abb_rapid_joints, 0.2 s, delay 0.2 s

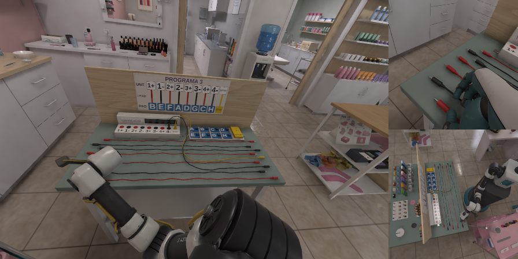R joints 25 -1 107 -6 -82 43, 574 -230 24, 24 33 -91, 80 -60 0, 10, tips 17 29 106, 18 65 108, 7 43 74, -10 40 66, -21 39 59. Torso joints 244. Base. Head -62 34. Camera 95 -82 574, 31 -73 -60, -88 -46 11
MoveAbsJ [24.9,-0.5,107.4,-6.2,-82.3,43.3], vmax, fine, tool0;
g_MoveTo 9.6;
Set_thumb [16.9,29.5,106.0];
Set_index [17.8,64.9,108.2];
Set_middle [6.6,43.4,74.4];
Set_ring [-9.8,40.0,66.0];
Set_little [-21.2,39.0,59.3];
Set_torso [244.0];
Set_base [0.0,0.0,0.0];
Set_head [-62.4,34.0];

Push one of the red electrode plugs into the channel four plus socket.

MoveAbsJ [23.6,-2.0,103.7,-7.7,-77.2,43.5], vmax, fine, tool0;
g_MoveTo 10.2;
Set_thumb [16.9,29.4,106.0];
Set_index [17.8,64.7,108.2];
Set_middle [6.6,43.5,73.7];
Set_ring [-9.9,39.9,65.9];
Set_little [-21.0,39.0,59.3];
